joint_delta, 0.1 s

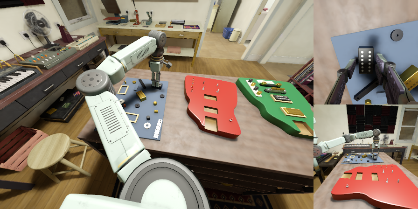R joints -50 103 84 79 78 98 70, 801 88 57, 0 0 -100, -98 21 0, 46. Torso joints 618. Base. Head 8 48. Camera 234 11 466, 66 9 -74, 14 -99 0

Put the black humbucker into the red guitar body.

R498492506508506491496500
